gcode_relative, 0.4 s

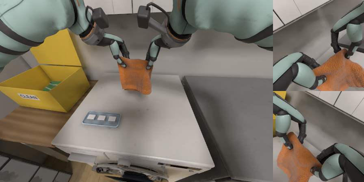R 536 0 328, 3 32 -95, 100 7 5, 7, tips 14 32 103, 17 52 105, 4 52 105. L 544 82 328, -4 -31 -95, -96 26 -5, 6, tips 15 -33 103, 18 -52 105, 4 -51 104. Base. Head 6 24. Camera 245 5 469, 74 10 -66, 10 -99 -4

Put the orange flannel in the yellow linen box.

T1 G91 G1 X-0.4 Y2.0 Z0.2 A0.0 B0.0 C0.0 S0.0
T2 G91 G1 X-0.4 Y2.0 Z0.1 A0.0 B0.0 C0.0 S0.0
M100 (base) -5.8 72.4 -0.1
